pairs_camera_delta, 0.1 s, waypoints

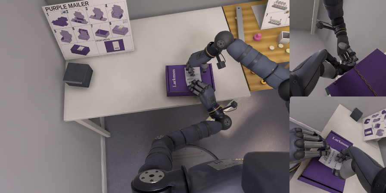R 262 -117 942, 24 45 86, -97 6 25, 28, tips 15 24 124, 21 66 125, 4 68 124, -12 69 121, -28 73 109. L 244 -65 912, -55 -56 61, 19 63 75, 0, tips 15 -37 125, 21 -49 125, 4 -52 125, -12 -46 121, -28 -49 109. Base. Camera 1772, -8 -34 -94

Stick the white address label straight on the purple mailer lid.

R: position x=+4 y=+5 z=+12 rotation rx=-0.9 ry=+1.1 rz=-0.6 grip=+9 thumb thumb_x=+0 thumb_y=+0 thumb_z=+0 index index_x=+0 index_y=+11 index_z=+2 middle middle_x=+0 middle_y=+7 middle_z=+3 ring ring_x=-1 ring_y=+4 ring_z=+2 little little_x=+0 little_y=+1 little_z=+0 | L: position x=-1 y=-3 z=-2 rotation rx=+0.2 ry=+0.1 rz=-0.1 thumb thumb_x=+0 thumb_y=+1 thumb_z=+0 index index_x=+0 index_y=-1 index_z=+1 middle middle_x=+0 middle_y=-1 middle_z=+0 ring ring_x=+0 ring_y=-2 ring_z=+0 little little_x=+0 little_y=-2 little_z=+0 | base forward=+0 left=+0 turn_left=+0.0
